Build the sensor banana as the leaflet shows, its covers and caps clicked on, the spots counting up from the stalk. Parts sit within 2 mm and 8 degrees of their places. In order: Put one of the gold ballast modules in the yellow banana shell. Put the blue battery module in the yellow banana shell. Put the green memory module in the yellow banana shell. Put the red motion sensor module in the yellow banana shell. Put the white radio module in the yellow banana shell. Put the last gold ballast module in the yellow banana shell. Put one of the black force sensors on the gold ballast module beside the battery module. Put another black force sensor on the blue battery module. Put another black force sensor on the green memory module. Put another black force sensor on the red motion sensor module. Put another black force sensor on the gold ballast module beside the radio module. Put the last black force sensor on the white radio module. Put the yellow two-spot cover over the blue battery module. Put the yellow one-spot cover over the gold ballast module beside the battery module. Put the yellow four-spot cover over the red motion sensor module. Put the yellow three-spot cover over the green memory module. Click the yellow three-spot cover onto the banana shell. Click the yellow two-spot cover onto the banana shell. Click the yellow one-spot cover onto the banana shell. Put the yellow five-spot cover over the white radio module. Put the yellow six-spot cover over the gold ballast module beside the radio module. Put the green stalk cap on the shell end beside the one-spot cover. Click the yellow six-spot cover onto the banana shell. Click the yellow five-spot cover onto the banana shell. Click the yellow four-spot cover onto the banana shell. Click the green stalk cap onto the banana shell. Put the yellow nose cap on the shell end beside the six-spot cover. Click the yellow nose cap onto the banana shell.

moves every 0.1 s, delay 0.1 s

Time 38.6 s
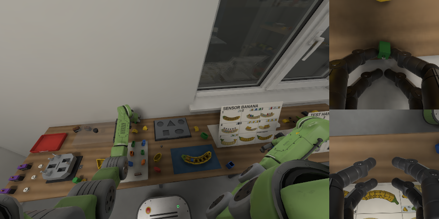C546 R643648307500600500401500490022t518481647i518519647m482519647r482481647e582609266 L440677388502589545400500504015t518514647i518483647m482492647r482507647e446631283

L500481498t500493497i500508497m500507496r500493496
L500473496t500490496i500514495m500512494r500488493
L499467494500499500500t500490496i500516494m500513493r500486493
L497465488500494500500
L493468481500488500500
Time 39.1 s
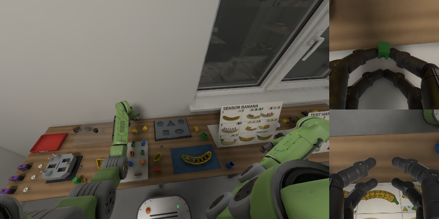C546 R643648307500600500401500490022t518481647i518519647m482519647r482481647e582609266 L440664386501589546400500502011t518512646i518485646m482494645r482505646e446630283

L486479472499479500500t500490496i500514495
L480489465499472500500
L478494463500468500500
L477494462500466500500
L477495462499466500500
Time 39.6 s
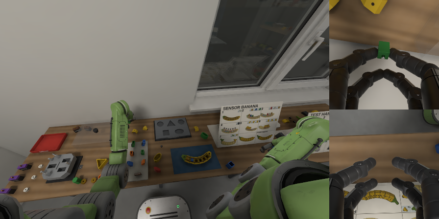C546 R643648307500600500401500490022t518481647i518519647m482519647r482481647e582609267 L431655369480589542410500457011t519512646i518485646m482494645r482505646e448635274

L476495463499467500500
L476494463499467500500
L476495462499466500500
L476495462499466500500
L476495463499466500500
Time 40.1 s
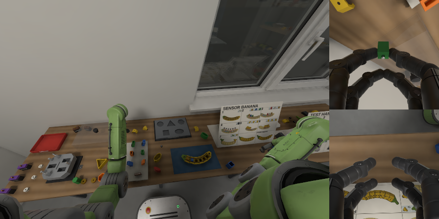C546 R643648307500600500401500490022t518481647i518519647m482519647r482481647e582609267 L418652349460589523452501412011t518512646i518485646m482494645r482505646e448636268

L476495463499466500500
L476495464499467501500
L478495467499470501500
L481496472499475500500
L485497478499481500500
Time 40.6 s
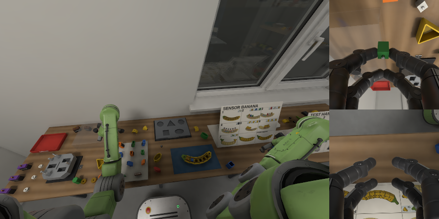C546 R643648307500600500401500490022t518481647i518519647m482519647r482481647e582609267 L406649329455589497508500400011t518512646i518485646m482494645r482505646e445628263

L490498485499487500500
L495499492
L498500497500498500500
hold
hold
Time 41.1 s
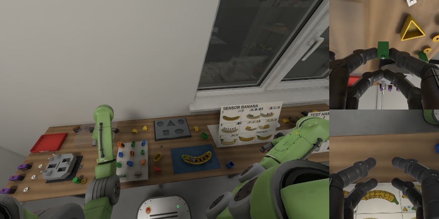C546 R643648307500600500401500490022t518481647i518519647m482519647r482481647e582609267 L403649324456589489525500403011t518512646i518485646m482494645r482505646e445624262

hold
B500497500
B499493500
B499488500
B498483500
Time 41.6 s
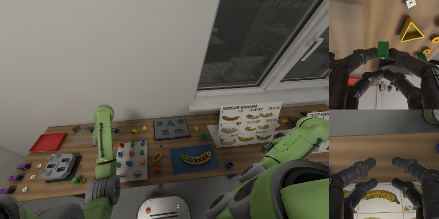C546 R644647307500600500401500490022t518481647i518519647m482519647r482481647e583609267 L403649324456589489525500403011t518512646i518485646m482494645r482505646e446624262

B498478500
Lt500491497i500515494 B497473500
B497469500
B496465500
B496461500
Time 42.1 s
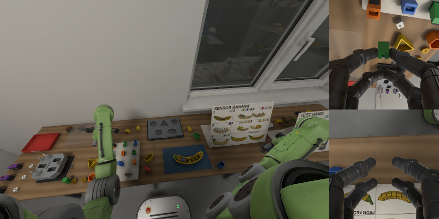C546 R644647307500600500401500490022t518481647i518519647m482519647r482481647e583609267 L403649324456589489525500403011t518512647i518485646m482494645r482505646e445624262

B496456500
B495453500
B495450500
B495446500
B494444500
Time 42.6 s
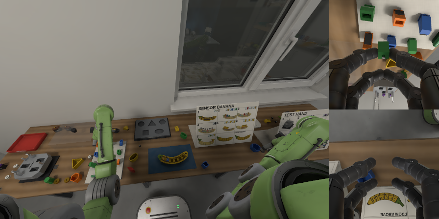C546 R644648307500600500401500490022t518481647i518519647m482519647r482481647e583609267 L403649324456589489525500403011t518512647i518485646m482494645r482505646e445624262

B493441500
B494440501
L500499499 B494438501
B494436500
B493435500
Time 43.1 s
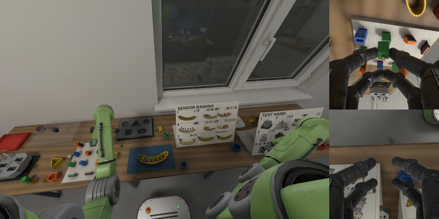C546 R643648307500600500401500490022t518481647i518519647m482519647r482481647e583609267 L403649324456589489525500403011t518512647i518485646m482494645r482505646e445624262

B493435500
B493435500
B494435500
B494435500
B493436500
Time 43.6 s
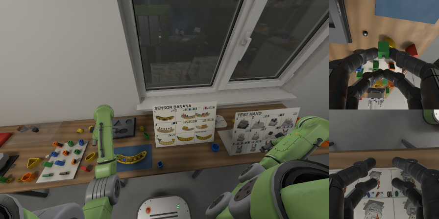C546 R643648307500600500401500490022t518481647i518519647m482519647r482481647e582609267 L403649324456589489525500403011t518512647i518485646m482494645r482505646e445624262

B493437500
B494439500
B494442500
B494443500
B494446500
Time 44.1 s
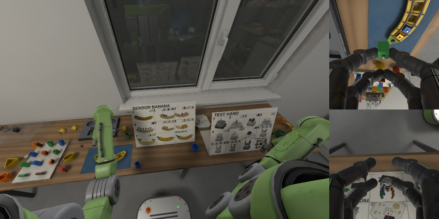C546 R643648307500600500401500490022t518481647i518519647m482519647r482481647e582609267 L403649324456589489525500403011t518512647i518485646m482494645r482505646e444624262

B495450500
B495453500
B496456500
B496460501
B497464500
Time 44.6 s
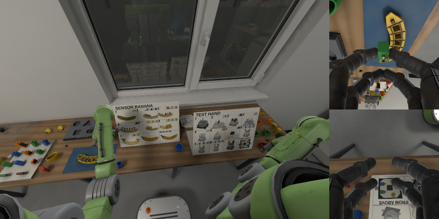C546 R643648307500600500401500490022t518481647i518519647m482519647r482481647e582609267 L403649324456589489525500403011t518512647i518485646m482494645r482505646e444624262

B497468500
B497474500
B497478500
B498483500
B499488500
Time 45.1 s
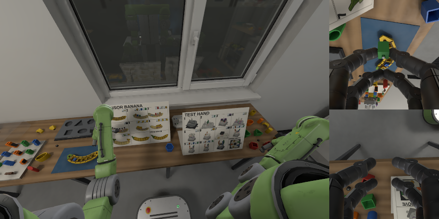C546 R643648307500600500401500490022t518481647i518519647m482519647r482481647e581609267 L402649324456589489525500403011t518512647i518485646m482494645r482505646e444624262

B500493500
hold
hold
hold
hold
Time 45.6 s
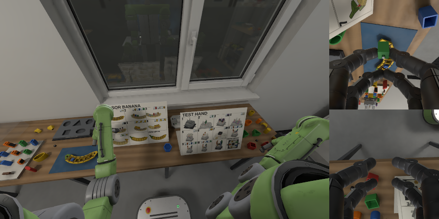C546 R643648307500600500401500490022t518481647i518519647m482519647r482481647e582609267 L403649324456589489525500403011t518512647i518485646m482494645r482505646e445624262

hold
hold
hold
hold
R499499499500499500500 L497500498
